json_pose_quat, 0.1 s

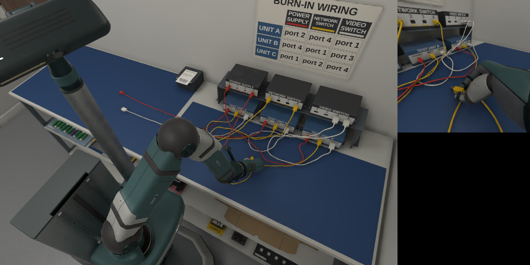R 281 512 880, -24 59 -77, 92 39 1, 4, tips 15 32 125, 16 58 127, 7 44 74. Base. Camera 414 -54 1819, -35 51 -78, 88 46 -10
{"arm": {"position": [0.281, 0.512, 0.880], "rotation": [0.281, -0.519, -0.784, -0.192], "gripper": 0.004, "thumb": [0.015, 0.032, 0.125], "index": [0.016, 0.058, 0.127], "middle": [0.007, 0.044, 0.074]}, "base": [0.000, 0.000, 0.000]}

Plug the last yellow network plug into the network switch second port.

{"arm": {"gripper": 0.000, "thumb": [0.016, 0.045, 0.120], "index": [0.018, 0.045, 0.121], "middle": [0.007, 0.044, 0.071]}}
